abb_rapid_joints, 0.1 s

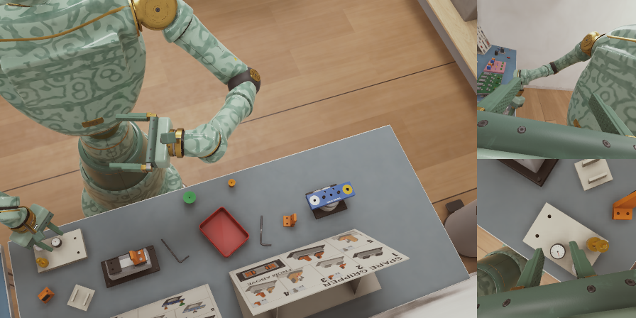R joints 15 43 -38 112 67 -85 -158, 390 -207 947, 27 26 -93, 71 -71 1, 41. L joints 39 40 -32 114 -71 84 -77, 326 65 1300, -37 -93 -7, -93 36 9, 110. Torso joints 495. Base. Camera 838 122 2288, -35 18 -92, 34 94 5
T_ROB_R: MoveAbsJ [14.7,42.8,-37.8,112.0,66.7,-84.7,-158.4], vmax, fine, tool0;
T_ROB_R: g_MoveTo 41.3;
T_ROB_L: MoveAbsJ [39.2,39.6,-32.3,114.0,-71.3,83.8,-77.5], vmax, fine, tool0;
T_ROB_L: g_MoveTo 110.0;
Set_torso [495.1];
Set_base [0.0,0.0,0.0];

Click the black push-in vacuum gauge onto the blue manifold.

T_ROB_R: MoveAbsJ [13.9,42.1,-38.0,109.7,65.3,-81.8,-160.9], vmax, fine, tool0;
Set_base [0.0,-0.1,0.0];
